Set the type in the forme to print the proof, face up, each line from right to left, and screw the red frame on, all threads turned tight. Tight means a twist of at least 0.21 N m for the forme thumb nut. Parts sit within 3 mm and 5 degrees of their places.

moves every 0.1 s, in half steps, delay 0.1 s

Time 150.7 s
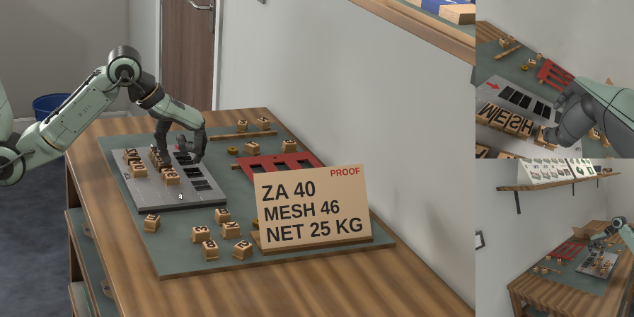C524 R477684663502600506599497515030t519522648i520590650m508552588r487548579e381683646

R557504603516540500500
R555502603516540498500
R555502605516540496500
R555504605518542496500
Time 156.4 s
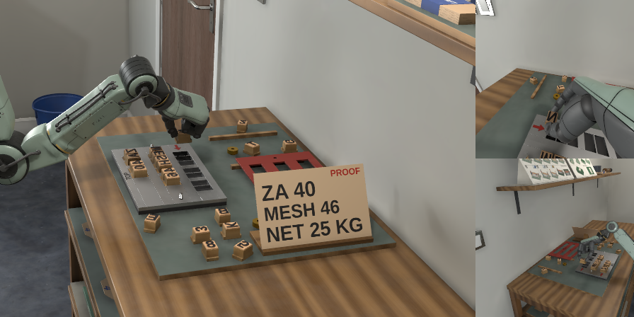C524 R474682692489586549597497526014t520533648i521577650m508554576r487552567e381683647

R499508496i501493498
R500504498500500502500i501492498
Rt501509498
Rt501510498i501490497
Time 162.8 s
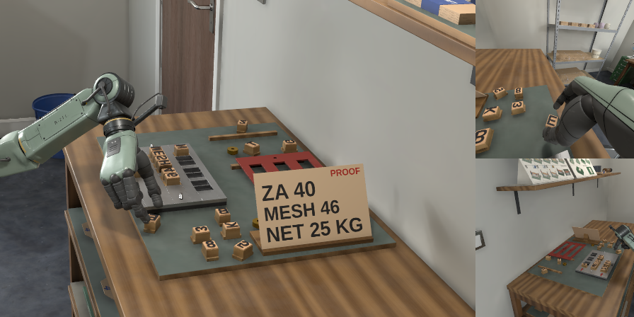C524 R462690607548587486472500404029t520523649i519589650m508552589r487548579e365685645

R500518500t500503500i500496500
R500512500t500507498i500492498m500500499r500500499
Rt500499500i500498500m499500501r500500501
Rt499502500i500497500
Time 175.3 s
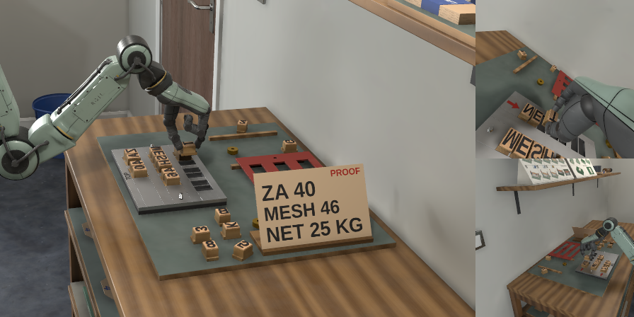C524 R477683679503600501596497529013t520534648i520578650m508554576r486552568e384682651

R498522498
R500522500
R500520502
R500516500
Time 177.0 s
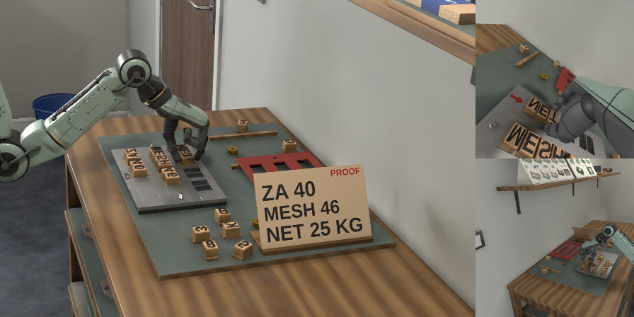C524 R477691679503600501596497528016t520532648i521580650m508554576r486552568e379683650

R500496500t500493500i499507500m500499504r500498503
R500494500t500491500i499509500m500499507r500497507
R500486500m500500507r500497508
R500476502m500500507r500498507
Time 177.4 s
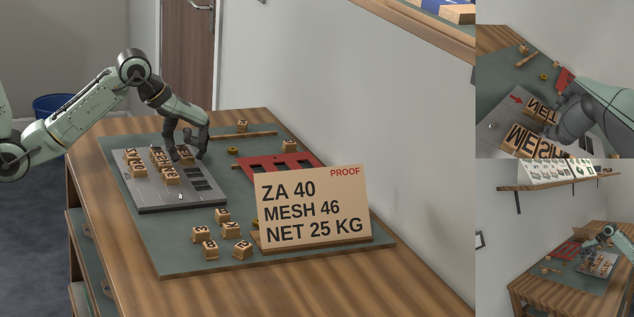C524 R477690679503600501596497528025t520526648i520586650m508553579r487550571e379683650

R508472513500494500500m499500506r500499505
R516476530500486500500i500501500m499499505
R528486553500474502500m500500502r500500502
R539494575500464500500m500500502
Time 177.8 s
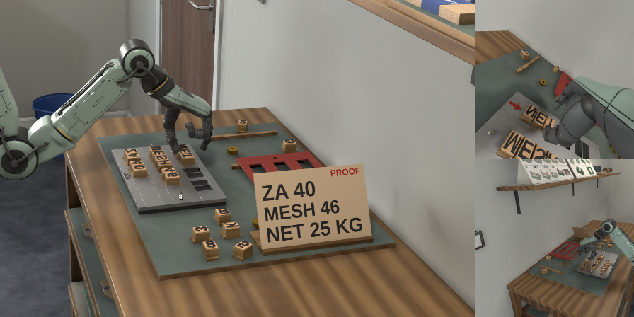C524 R479685682503600501595497532030t520522648i519590650m508553588r487548578e384682652

R547500594500456500500
R553504608502450500500
R556504611502446500500
R556502609502448498500
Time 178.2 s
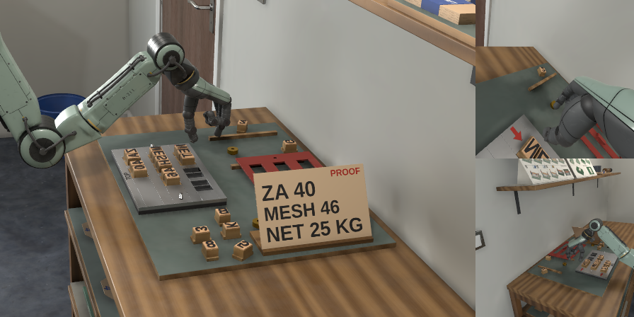C524 R489685702502600501579498561030t520522648i519591650m508552589r487548579e399676658

R551502602502452498500
R545502595504456499500
R542502585504460499500
R539502575502464498500
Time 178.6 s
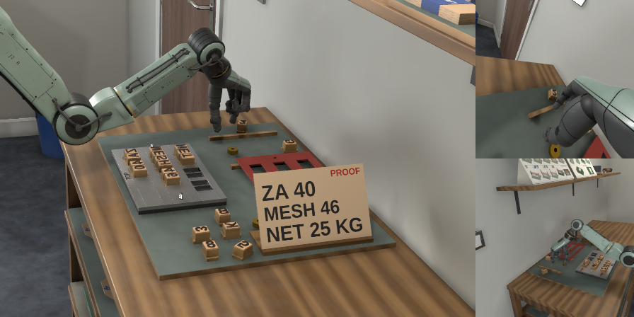C524 R500685725500600502552498586030t520522648i519591650m508552589r487548579e416664667

R536504568502466498500
R531504562502470498500
R526508553502476498500
R517510534502484500500
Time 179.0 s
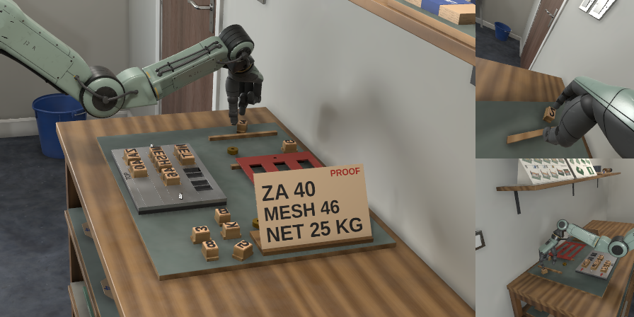C524 R508686740500600502528498596030t520522648i519591650m508552589r487548579e428650675

R508512515502492500500
R503510506
R502504502502500498500
hold
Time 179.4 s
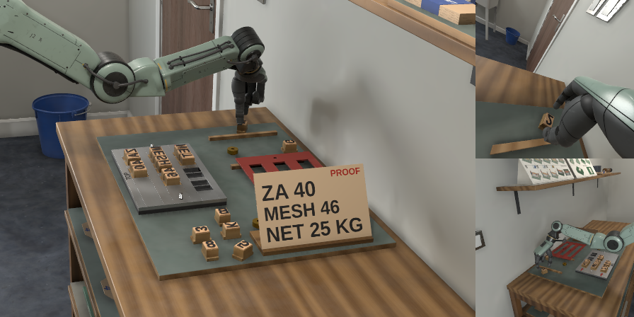C524 R510688745500600503520497598030t520522648i519591650m508552589r487548579e432645678

hold
hold
R500512498t500503500i500496500
R500524498t500506500i500493500
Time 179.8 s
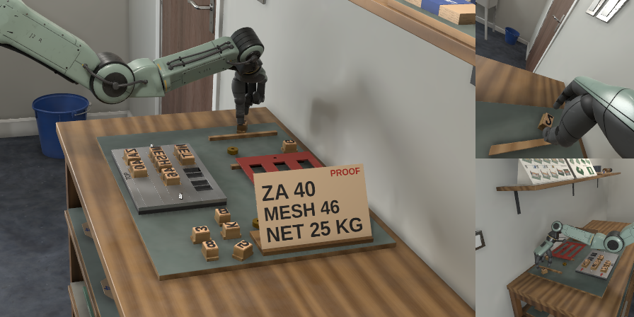C524 R511689745501600503520497598030t520522648i519591650m508552589r487548579e432645678

R502526500t500509500i501490500
R502520500t500510500
R500510500t500506499i501492498m500500499r500500499
Rt500498500i500499500m500500501r500500501
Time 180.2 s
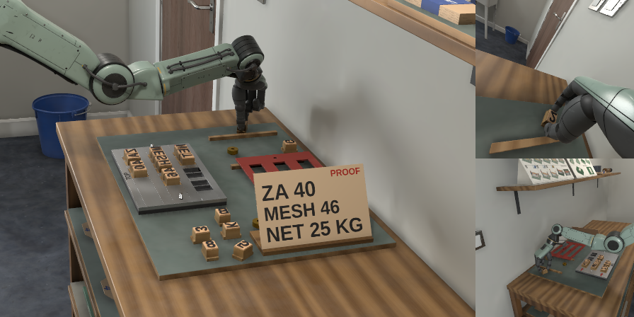C524 R511694745500600503520497598015t520532648i521581650m508552589r487548579e432645678

Rt500499500i500499500
R500502500t501513497i501488497m500500498r500501498
R500502500t502526493i504475492m500499496r500500496
Rt503530490i505471489
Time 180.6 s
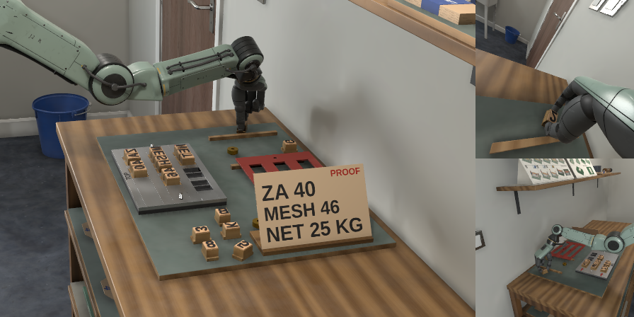C524 R511694745501600503520497598013t520533648i521578649m508552588r487549579e431646678

R500496500m500500496r500500496
R500484500t503528491i504473490m500500496
R500468498500502500500t502526492i503475491m500500496r500500497
R494458487500506500500t502524492i503477492m500500496r500501497
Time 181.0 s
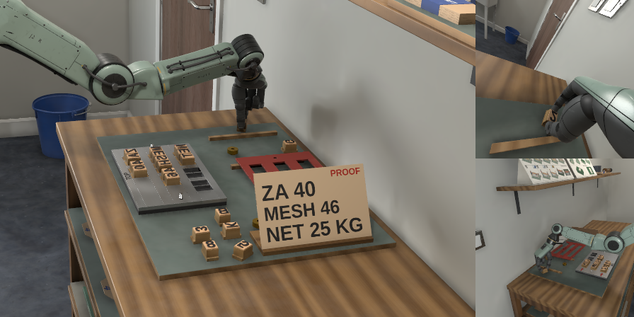C524 R511692745500600503520497598011t520534648i521577649m508552583r487549574e431645678

R488456473500510500500t502521494i503479494m500500496r500501497
R481470452500518500500t502518495i503482495m500500496r500501497
R475484437498526502500t502516495i503483495r500501497
R472494427498530502500t502514496i502485495m500501498r500501497
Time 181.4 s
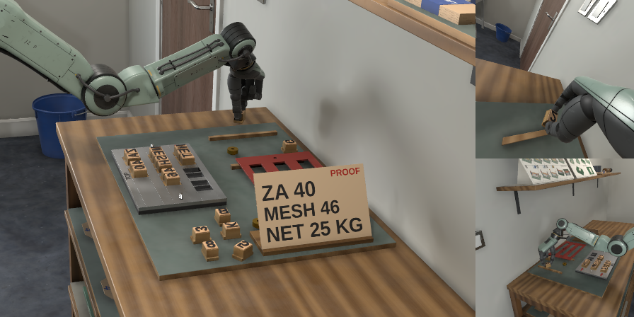C524 R508684737501600503531496595011t519534648i521577650m508552578r487550570e428651675

R468494418500534500500t502512497i502487496r500501498
R463496408500536500500i502488496m500502499r500501499
R460498401498540502500t501514496i502486496m500501499
R459498391498546502500t502516496
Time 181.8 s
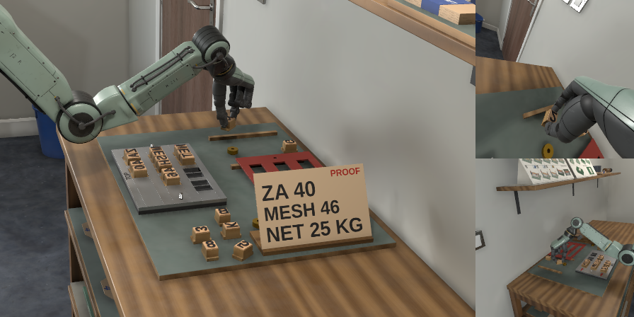C524 R500682719502600503555496584013t520533648i521577649m508554576r486551568e416664665

R453496383498548502500t502517495i503484495
R451496378498548502500t502519495i503482495
R453496379498548502500
R456498385498546502500
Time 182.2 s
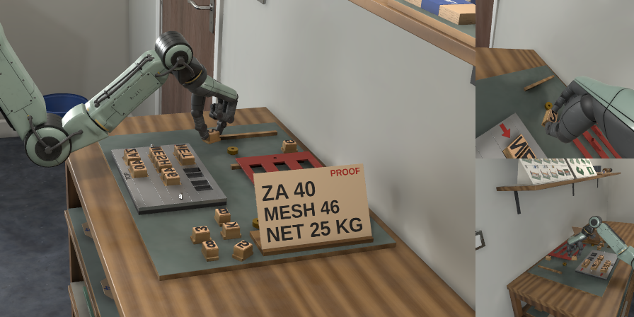C524 R490681693503600503581496559013t520534648i521577650m508554576r486551568e401675655

R462498398498542502500
R469502420498534502500t501516496i502484495
R478506442496524503500t501515496i502485495
R487512467496514501500t501514497i502486496
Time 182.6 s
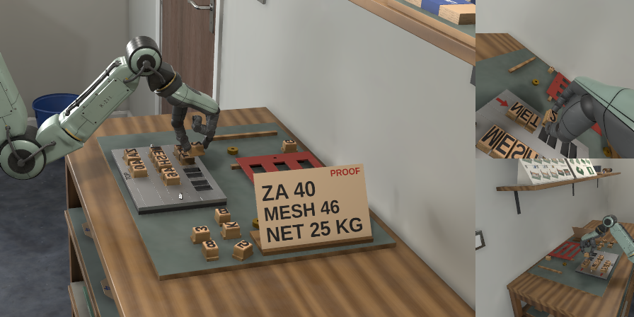C524 R482681673503600502594496533013t520534648i521577650m508554576r486551568e389680649

R496512484498506500500
R499508494t502515496
hold
Rt502514496
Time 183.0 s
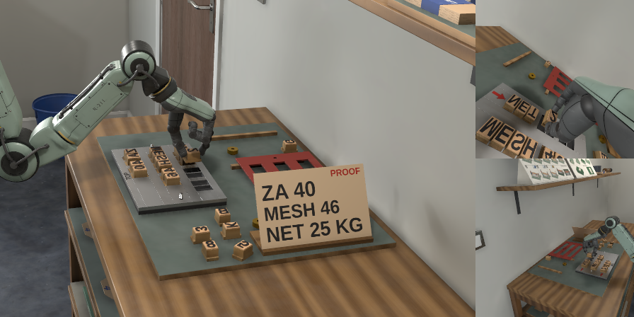C524 R481683670503600501596497529013t520534648i521577650m508554576r486551568e386681648

Ri502487497
Rt501513497
hold
hold
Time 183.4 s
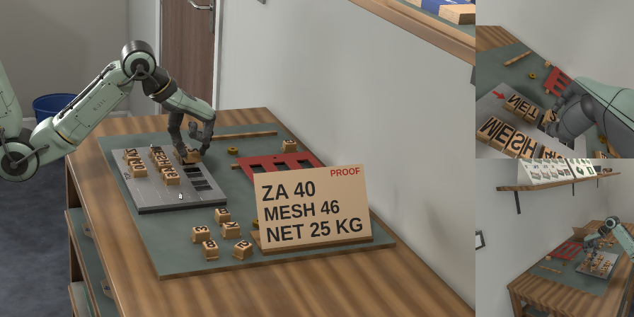C524 R481683670503600501596497529013t520534648i521578650m508554576r486551568e386681648

R500510498500502500500t501511498i501488497
R500518498500504500500i501489497
R500522498t501510497i501490497
R500522500t501509498i501491498
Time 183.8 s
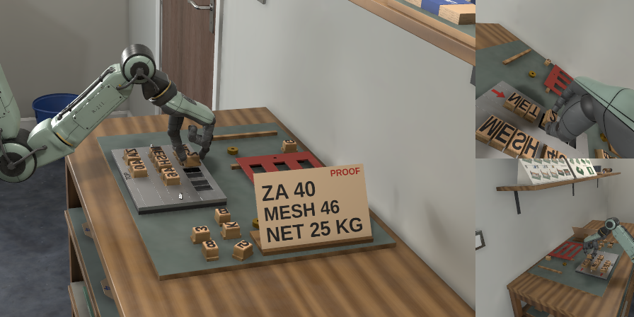C524 R481686669503600501596497528013t520534649i520578650m508554576r486551568e384682648

R500518500t501508498i501492498
R500514500t501509498i501491498
R500512500
R500512500
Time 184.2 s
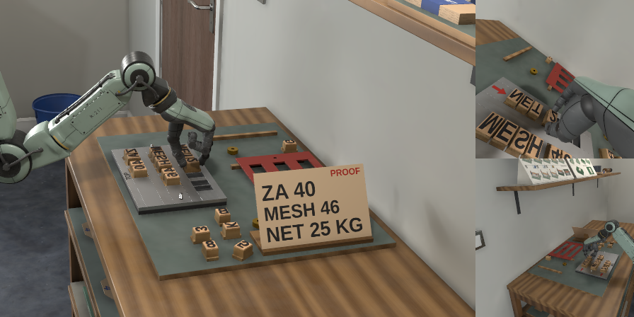C524 R481689669503600501596497528013t520533648i520578650m508554576r486551568e382682648

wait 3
R500502500t500506498i501494498
Rt500502500i500498500
Rt500499500i500501500
hold
R500500500t500499500i500501500
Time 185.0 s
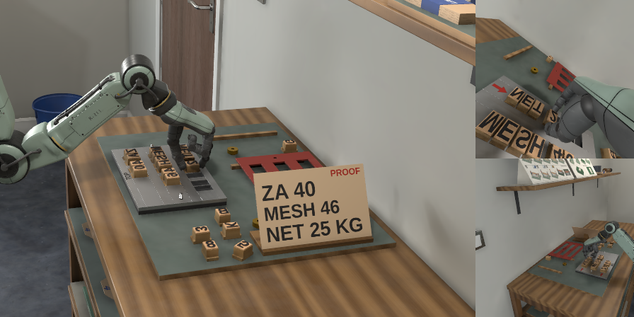C524 R481691669503600501596497528016t520532649i520579650m508554576r486551568e381683648

R500498500t500499500
R500496500t500497500i499503500
R500494500t500494500i499507500m500499503r500499503
R500484500t500491500i499510500m500500507r500498507
R502474498m500500507r500497508
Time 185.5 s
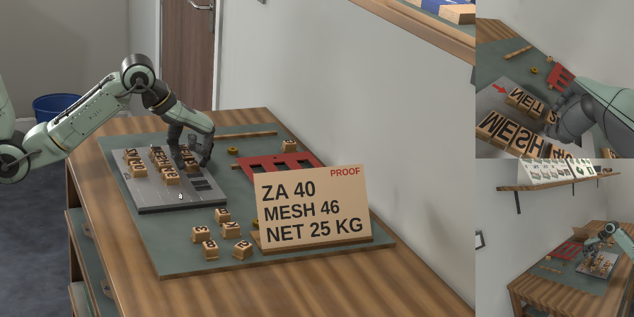C524 R481690669503600501596497528020t520529649i520583650m508553577r486551568e381683648

R510468486498496498500m500500507r500498507
R522464469494492499500t500499500m500500506r500499505
R539464444492486497500m500500503
R554466424489480493500m500500503r500500502
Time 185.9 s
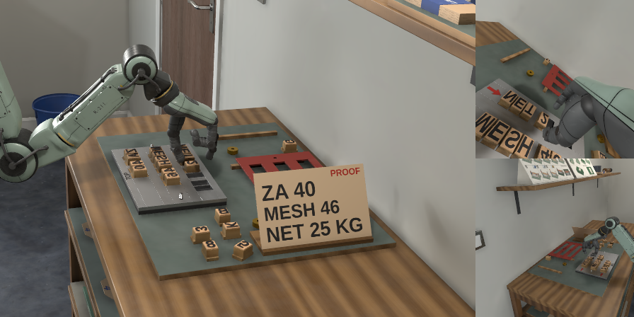C524 R483683666504600499595497530031t519522649i519590650m508553586r487548578e387681647

R558466409487476492500
R555464401486476490500
R550462396486476490500m500500501
R544458395484476488500
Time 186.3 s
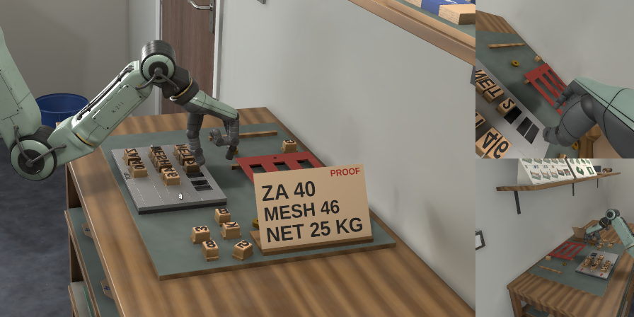C524 R495676646510599491588495547031t519522649i519591650m508553589r487548579e400676640

R538456394484478488500
R532456393484480488500
R525454391484480486500
R521452390484480486500
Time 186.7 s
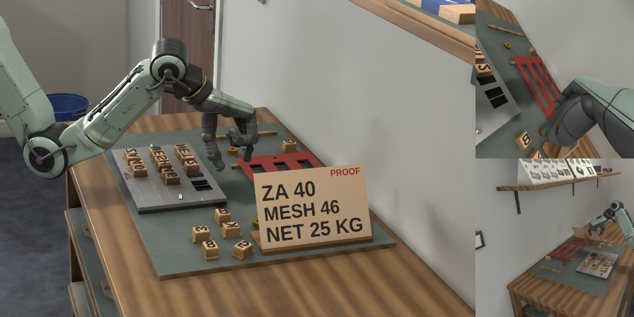C524 R504666622521596483578494562030t519522649i519591650m508553589r487548579e410669628

R513452393484482488500
R508456400486482488500
R506474412486484488500
R504498427488488489500
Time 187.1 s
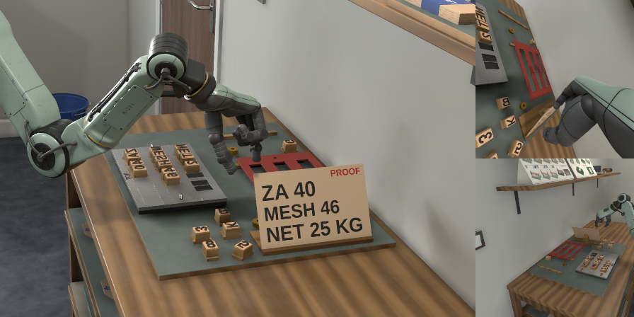C524 R508656599534591476567494574030t519522649i519591650m508553589r487548579e416662615

R501540447491492493500
R501580464493496495500
R501606482497498496500
R499612494
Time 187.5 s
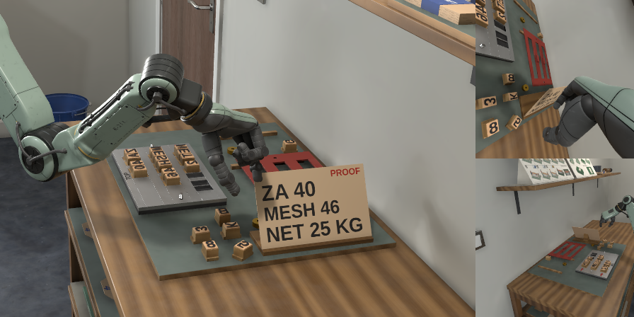C524 R509663585541587473562496579030t519522649i519591650m508553589r487548579e412663611

R498598500
R498578500
R498552500
R498528500
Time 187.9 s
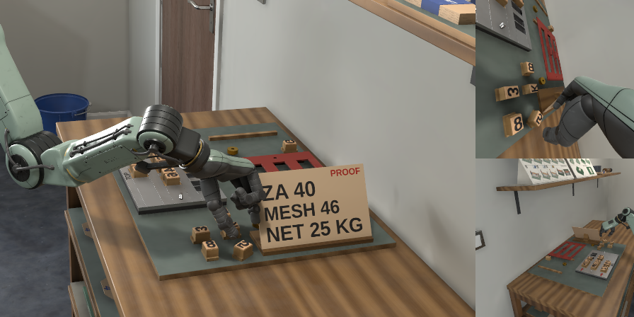C524 R509685584541587473561495579030t519522649i519591650m508553589r487548579e404669615

R500514502
R500506502
hold
hold
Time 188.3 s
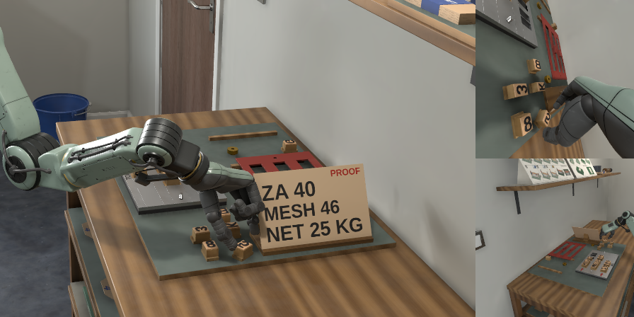C524 R509689585541587473561496579030t519522649i519591650m508553589r487548579e403670616

hold
R500510500498500500500t500503500i500495500
R502522500t500507500i501492500
R502524500t500510500i501489500
R500518500t500510500i501493500
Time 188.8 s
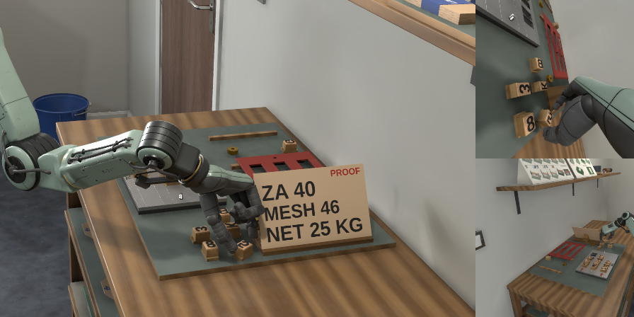C524 R509691584541587472561496579026t520525649i520586650m508553589r487548579e402670617

R498510500t500503500i501494500
Rt500503500i500497500
R500500500t500503499i500494498
Rt501512497i502487496m500500497r500501497
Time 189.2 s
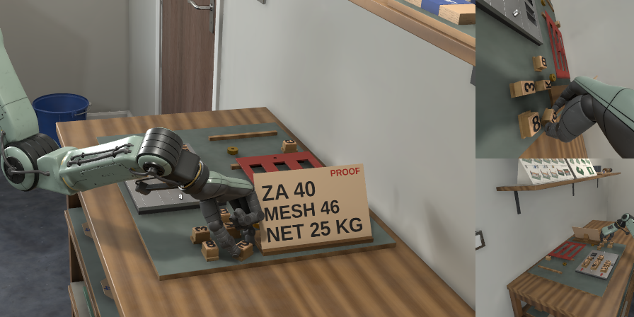C524 R509694584541587472561496579015t519532649i521579651m508553589r487548579e402671617

Rt502518495i503482494m500500496r500500496
R500500500t502517495i503484495
R500498500i502484495m500500496r500500497
R500486500m500500496r500500497
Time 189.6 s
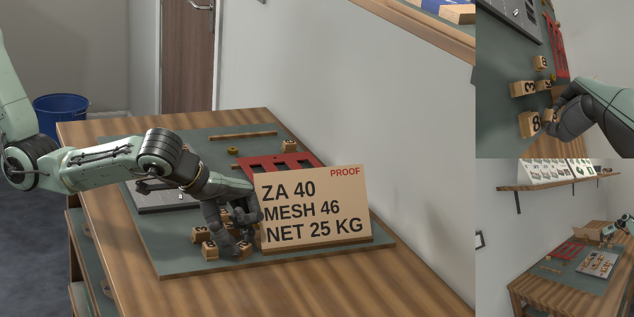C524 R509694584541587472561496579012t520534648i521577650m508553586r487548576e402671617

R498474502i502483495m500500496r500500497
R495462507500502500500t502517495m500500496r500501497
R487458520500504500500m500500496r500501497
R470466545500510500500
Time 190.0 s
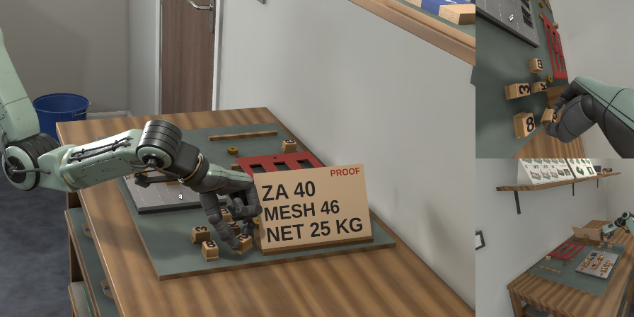C524 R509689585541587472562496578012t520534648i521577650m508553581r487549572e402670617

R451480571500514500500m500501497r500501497
R442488591500518500500
R439494601500520500500
R442496607500522500500t501516496m500500499r500502499
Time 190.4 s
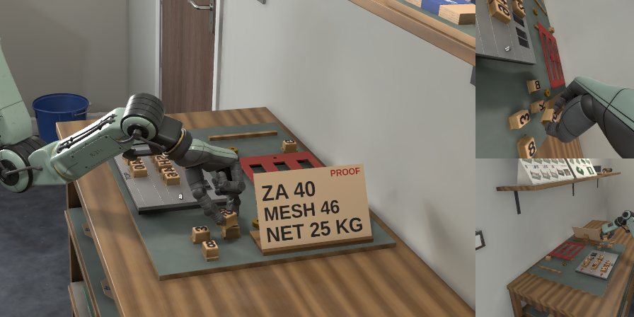C524 R499683599538586468569496572013t520534648i521577650m508554577r486550569e394677626

R446496608500522500500
R454496607500522500500
R462498604500522500500t501515496i502484496
R472498601500520502500
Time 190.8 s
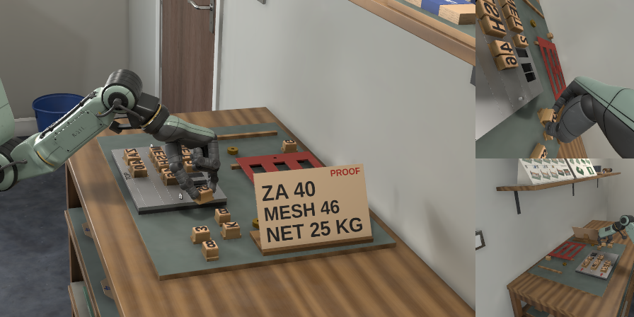C524 R487682622533586461581496559013t520534648i521577650m508554576r486552568e380683640

R481496598502520502500t501514497i502485496
R489496594502520500500t501513497i502487496
R495496596500520500500t502511498i502488497
R499498593500520500500t501510498i501490498
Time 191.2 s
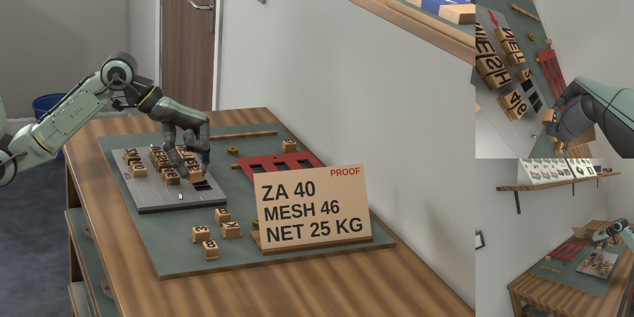C524 R482681644526586457589496545013t519533648i521577650m508554576r486552568e375684646

R503502580502516500500t501509498i501491498
R505506562502512500500i501491498
R503508538500508500500t501507498i501493498
R500510518t501506499i501494498
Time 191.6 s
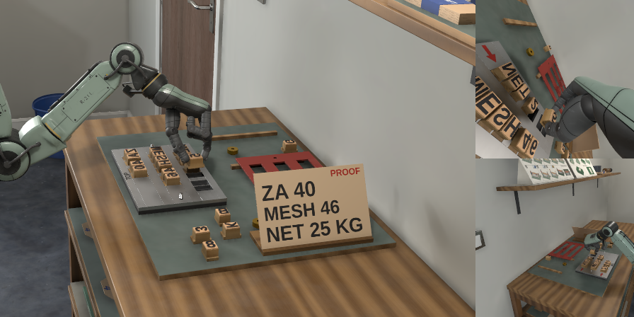C524 R482682662520586454594496533013t520533648i520577650m508554576r486552568e379683652

Rt501505499i501495498m500500501
R500504502502500500500t501507498i501494498r500499501
R500502500t500511498i501491498
Rt501514497i502486497
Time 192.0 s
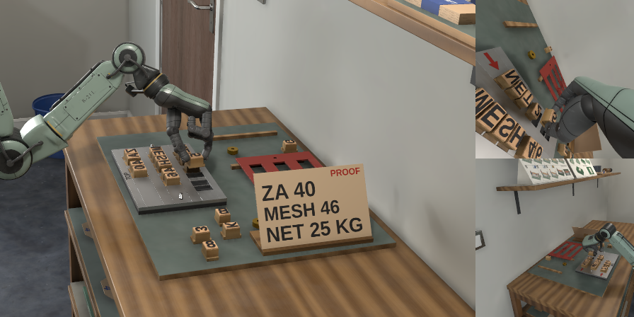C524 R483683664519586453595495531014t520533648i521578650m508554576r487552568e379683653

Rt501517495i502483495r500501499
Rt502515496m500500499
Rt501513497i502486496
Rt501511497i502488497
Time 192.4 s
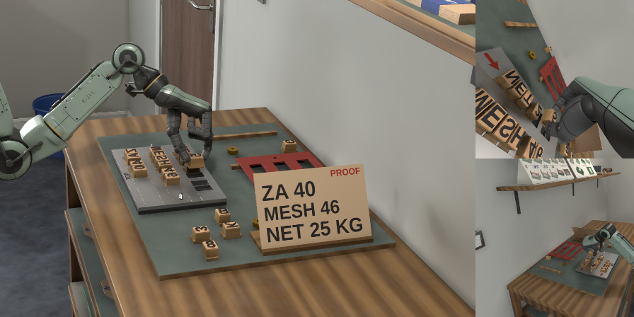C524 R483683664519587454595495531013t520534648i521577650m508554576r486552568e378683653

Rt501510497i502489497
Rt501510498i502490498
R500502500t501509498i501491498
R500508500500500502500t501511497i501490497
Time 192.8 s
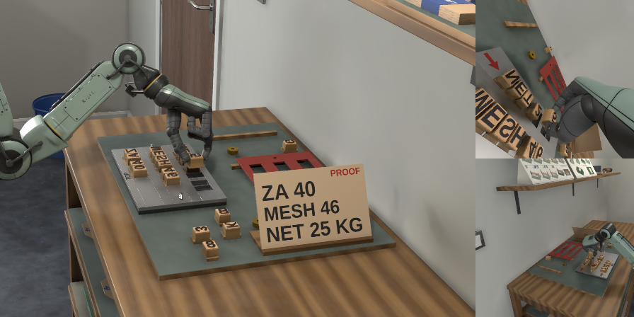C524 R483683664519587454595495531013t520533648i521577650m508554576r486552567e378683653

R502516500t501510498i501490497
R502522500t501509498i501491497
R500522500t501510498i502490498
R500518500t501512497i502489497
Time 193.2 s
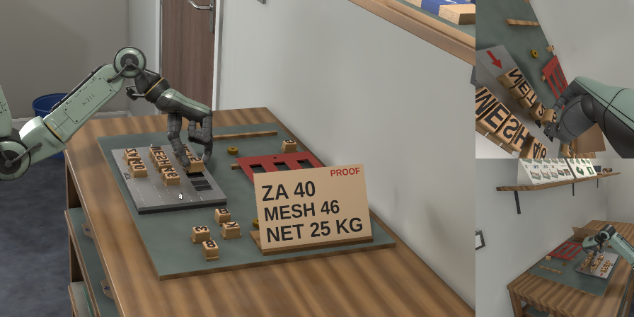C524 R483687664519587454595496531013t520533648i521577650m508554576r486552567e377683652

R500514500t501513497i502488497
R500512500
R500510500t501512497
Rt501511497i501489497
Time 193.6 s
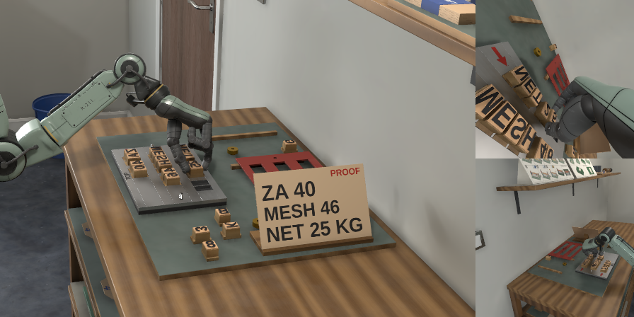C524 R483690664519587454595496531013t520533648i521577650m508554576r486552567e376684652

hold
hold
R500502500t501508498i501493498
Rt500502500i500498500
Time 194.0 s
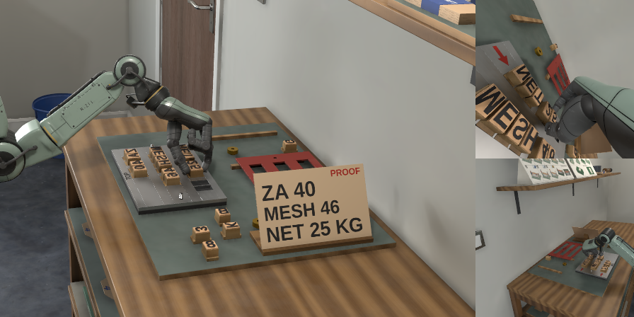C524 R483691664519587454595496531013t520533648i521577650m508554575r486552567e375684652

Rt500499500i500501500
hold
R500498498t500499500i500501500
Rt500499500
R500498500t500497500i499503500
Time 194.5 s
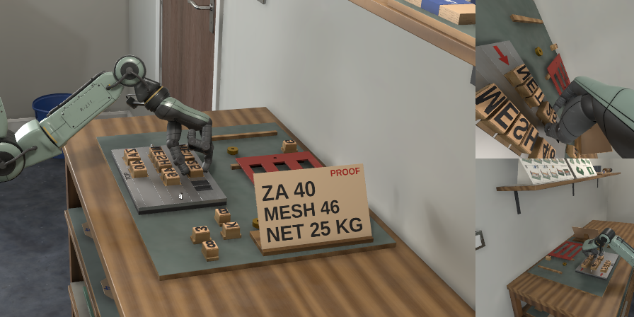C524 R483691664519587454595496531016t520531648i520579650m508554575r486552567e375684652

R500494500t500493500i499508500m500499505r500498504
R500484500t500494500m500498508r500499506
R500474498500502500500t500497500m500498509r500499506
R498472488502508502500m499500508r500499506
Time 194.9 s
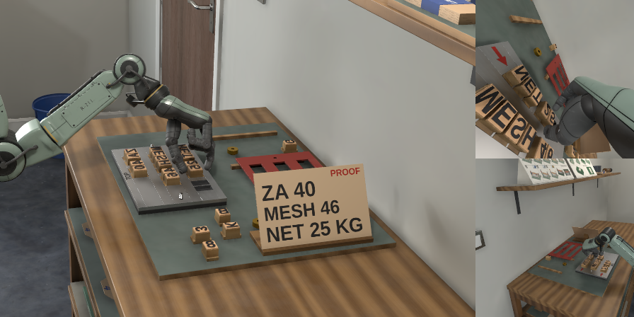C524 R483689664519587454595496531024t519526648i519586650m508552580r487551571e376683652

R499474476504518501500m499501506r500498505
R500484454510534503500m500500503r500498505
R499494436516548502500m500501502
R503500423518558501500
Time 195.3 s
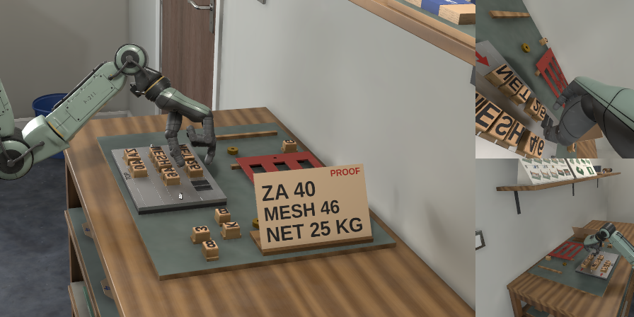C524 R482684658511589456598496517026t519525648i519588650m508552588r487549578e380682653

R508502414518562500500
R514502411520564497500
R520502412520564495500
R530502411517564492500
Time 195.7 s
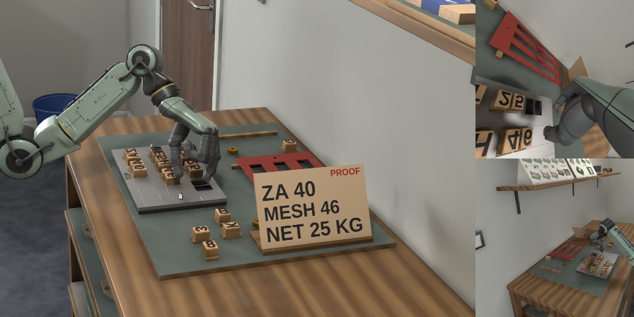C524 R483685640494595469596497471026t519525648i519588650m508553589r487548579e388681651

R536502410515564490500
R544502411514564488500
R551502414512564484500
R551502420510558484500
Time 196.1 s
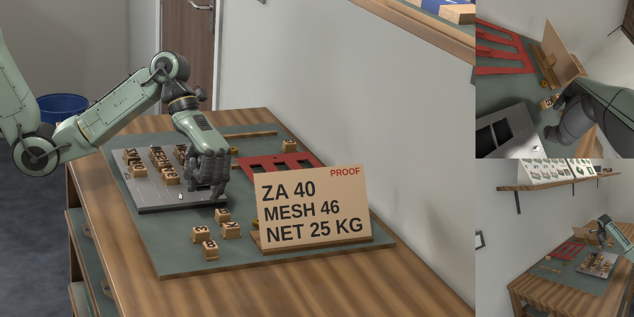C524 R490685622490599487570498429026t519525648i519588650m508553589r487548579e400676646

R549502431508550485500
R543504444504540487500
R534506457503532490500
R523510475501520492500
